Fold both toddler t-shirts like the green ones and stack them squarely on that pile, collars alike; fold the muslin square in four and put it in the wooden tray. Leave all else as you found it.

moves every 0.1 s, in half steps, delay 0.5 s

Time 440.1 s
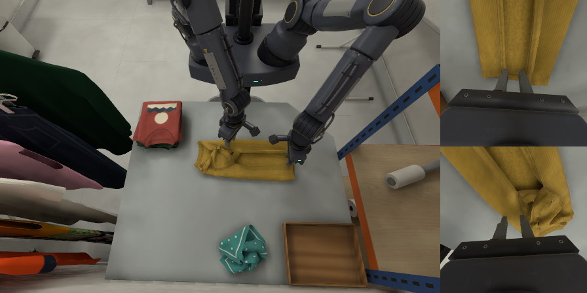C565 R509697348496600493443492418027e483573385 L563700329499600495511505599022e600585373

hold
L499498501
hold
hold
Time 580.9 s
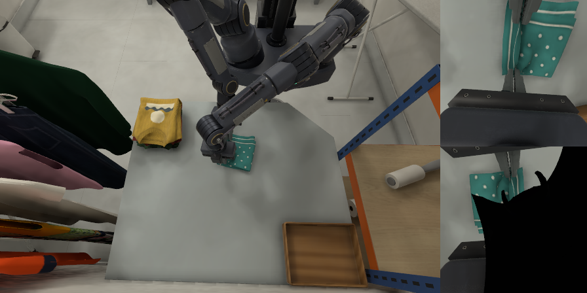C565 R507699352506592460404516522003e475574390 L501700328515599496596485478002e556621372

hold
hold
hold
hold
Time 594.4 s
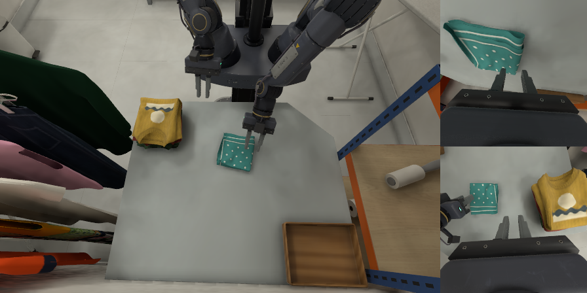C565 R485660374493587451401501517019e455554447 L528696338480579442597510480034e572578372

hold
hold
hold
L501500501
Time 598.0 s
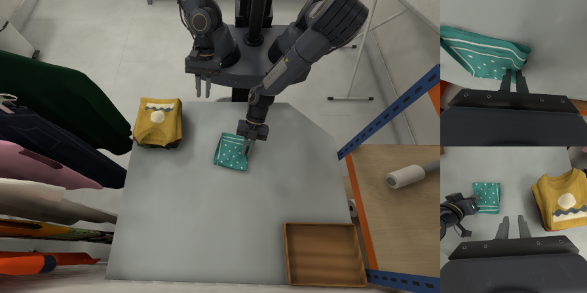C565 R485660374493587451401501517019e455554447 L523702335480578441597510480010e567585368

L503468500
L501464499500498497500
L500460500
L500456500
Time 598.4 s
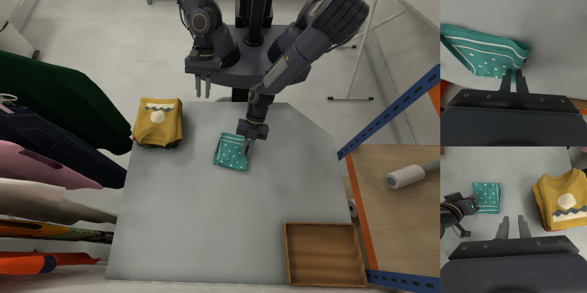C565 R485660374493587451401501517019e455554447 L522700336479578441597510480010e568583370

L501456499
L501456499500498497500
L501456499
L501454496
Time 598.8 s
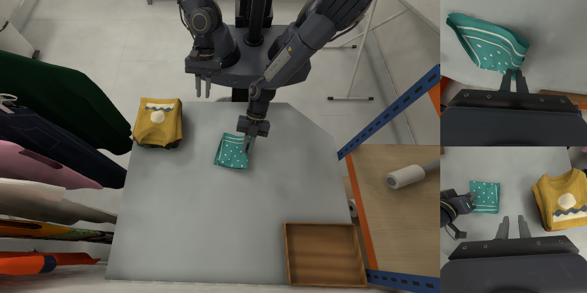C565 R485660374493587451401501517019e455554447 L522693335481579441598509481010e568577375

L504452493499498499500
L505452491
L507452490500496497500
L509454487
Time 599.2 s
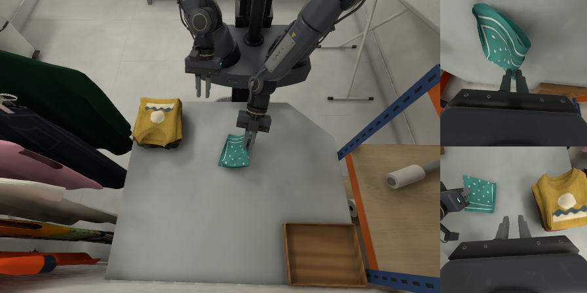C565 R485660374493587451401501517019e455554447 L522685335482579441598508481010e569571380

L511456483500498497500
L513460480500498497500
L515466478
L516470471499498499500
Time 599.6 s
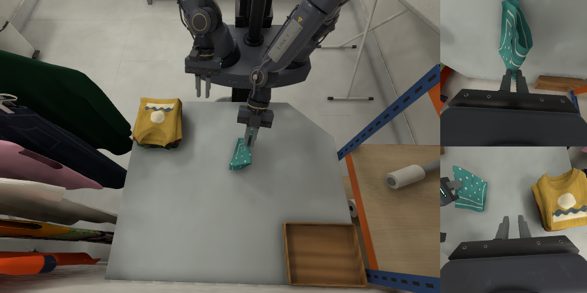C565 R485660374493587451401501517019e455554447 L523674333484579440598507483010e571564389

L520472464499498499500
L521476460
L520480461499498499500
L517486467
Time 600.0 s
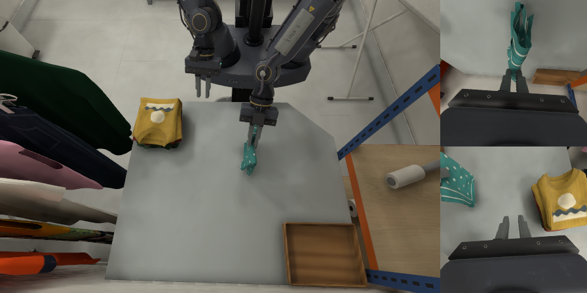C565 R485660374493587451401501517019e455554447 L525667329486579440599505484010e574561392

L515488473
L512492478
L509494484500498500500
L505496491
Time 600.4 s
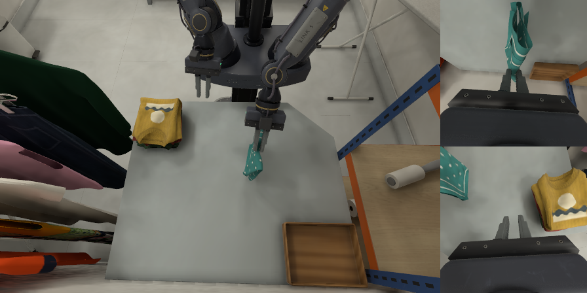C565 R485660374493587451401501517019e455554447 L529662321487579440599504485010e579560392

hold
hold
hold
hold
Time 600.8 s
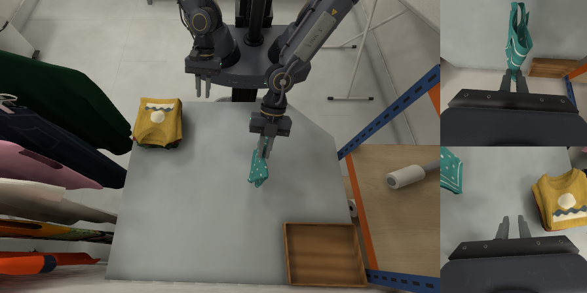C565 R485660374493587451401501517019e455554447 L531660315488579439599504486010e582561390

hold
hold
hold
hold
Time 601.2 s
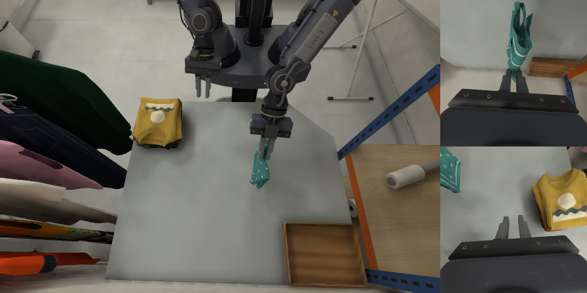C565 R485660374493587451401501517019e455554447 L532660314489579439599504487010e582562390

hold
hold
hold
hold
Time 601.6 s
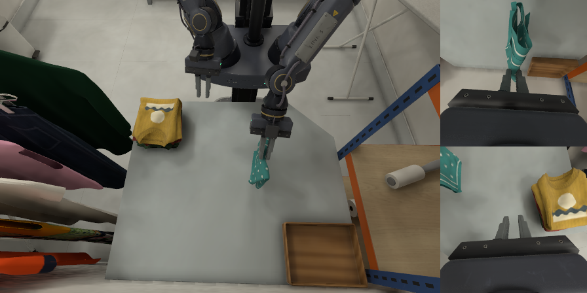C565 R485660374493587451401501517019e455554447 L532660314489579439599504487010e582562390

hold
hold
hold
hold
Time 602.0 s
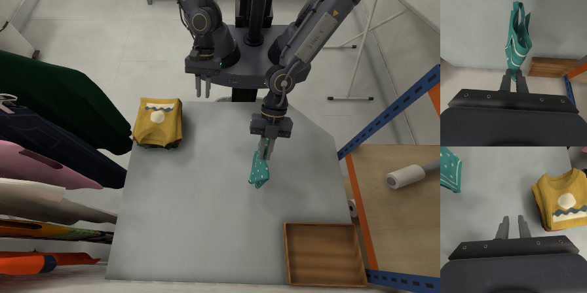C565 R485660374493587451401501517019e455554447 L532660314489579439599504487010e582562390

hold
hold
hold
hold
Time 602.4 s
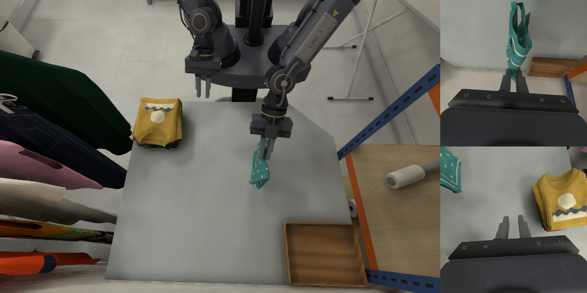C565 R485660374493587451401501517019e455554447 L532660314489579439599504487010e582562390

L503498497
L505496491
L509496484501500499500
L511494480
L512494475
L513492468499498499500
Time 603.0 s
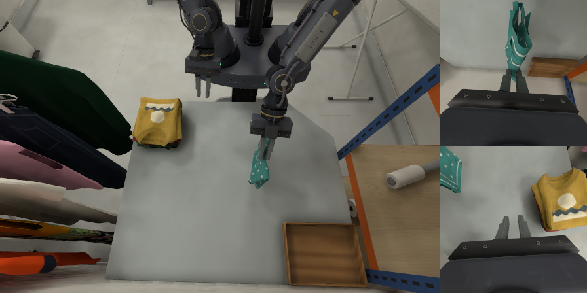C565 R485660374493587451401501517019e455554447 L532660314489579439599504487010e582562389

L516492463
L518492457500498500500
L522492452500498500500
L524492448
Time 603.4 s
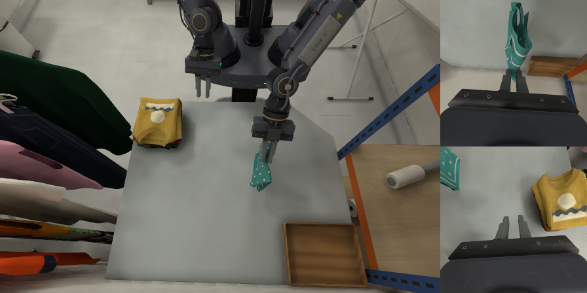C565 R485660374493587451401501517019e455554447 L533659311489579440599503487010e583563388

L522492447497498500500
L523494443499496499500
L523494443
L523496443500498500500
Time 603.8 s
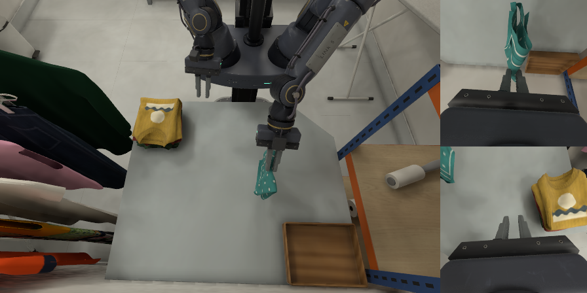C565 R485660374493587451401501517019e455554447 L536658302491579440599503488010e586566383

L523496443
L522496441499498499500
L524498435
L526498428499496499500
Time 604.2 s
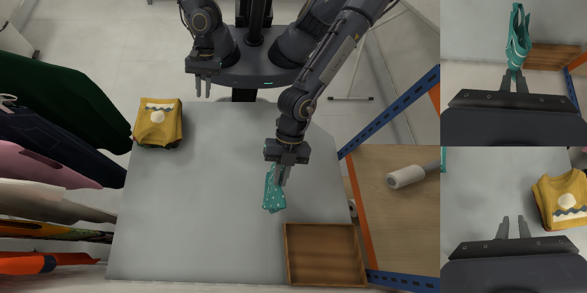C565 R485660374493587451401501517019e455554447 L540657292492579439599502490010e588570379

L530498421
L528498420
L530500421497498500500
L528500425
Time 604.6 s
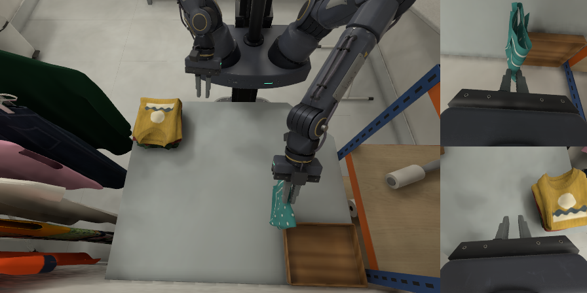C565 R485660374493587451401501517019e455554447 L545656279493579439600501491010e590576373

L525500438499498499500
L522500452
L514502470499498499500
L511506485
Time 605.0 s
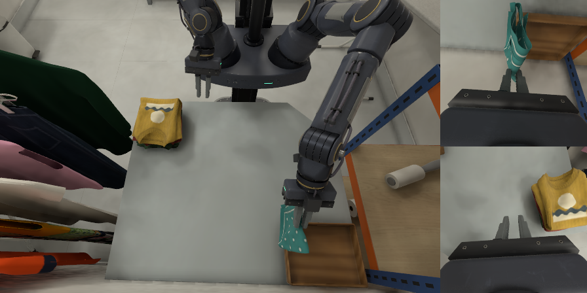C565 R485660374493587451401501517019e455554447 L551656261495579439600501493010e589591362

L507512495
L506518500500498500500
L503522500
L501522501
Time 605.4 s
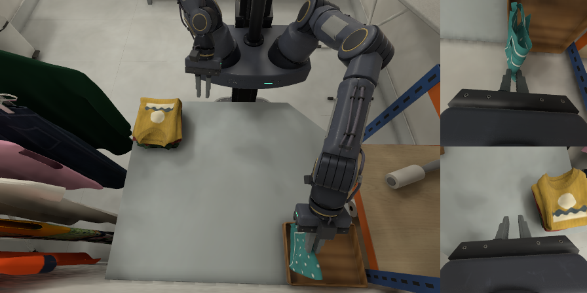C565 R485660374493587451401501517019e455554447 L556657248497579439600500494010e586602357

L501522501
L501518501
L501514501
L500510503
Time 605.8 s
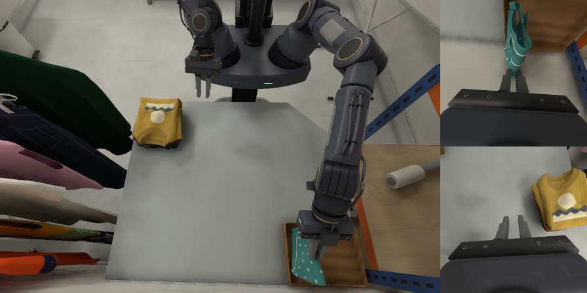C565 R485660374493587451401501517019e455554447 L557660247497579439600500495010e586604356

hold
hold
L503498503
hold
